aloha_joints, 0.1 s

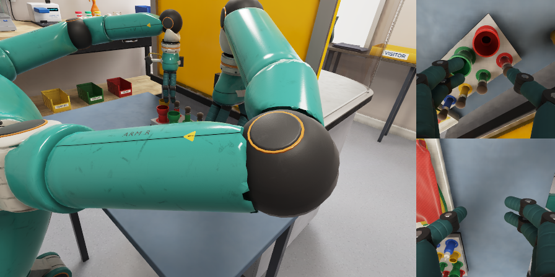R joints 120 96 -62 115 114 -105 -127, 424 -308 190, -1 0 -100, -100 2 1, 49, tips 0 -34 145, 12 33 147, -12 33 147. L joints 124 46 -71 72 -82 100 100, 597 86 129, -1 -1 -100, 70 71 -1, 56, tips 0 37 145, 12 -36 147, -12 -36 147. Torso joints 345. Base. Camera 36 -594 470, 65 57 -50, 69 -72 7
[2.170, 0.808, -1.239, 1.256, -1.429, 1.746, 1.740, 0.44, 0.000, 0.037, 0.145, 0.012, -0.036, 0.147, -0.012, -0.036, 0.147, 2.093, 1.679, -1.079, 2.013, 1.995, -1.830, -2.222, 0.39, 0.000, -0.034, 0.145, 0.012, 0.033, 0.147, -0.012, 0.033, 0.147, 0.345, 0.000, 0.000, 0.000]

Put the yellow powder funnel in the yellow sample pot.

[2.157, 0.841, -1.244, 1.187, -1.444, 1.748, 1.685, 0.45, 0.000, 0.037, 0.145, 0.012, -0.036, 0.147, -0.012, -0.036, 0.147, 2.093, 1.679, -1.079, 2.013, 1.995, -1.831, -2.221, 0.40, 0.000, -0.034, 0.145, 0.012, 0.033, 0.147, -0.012, 0.034, 0.147, 0.345, 0.000, 0.000, 0.000]
